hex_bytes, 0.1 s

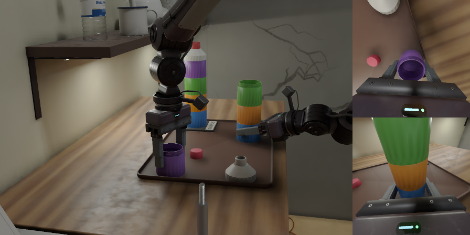R 198 358 1095, -77 28 57, 60 0 80, 68. L -24 350 870, 0 100 0, -63 0 -77, 68. Base. Camera 393, -1 28 96, 100 3 0

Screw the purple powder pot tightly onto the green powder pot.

80080080080080080076B8077DC7C18048037716F5800800800
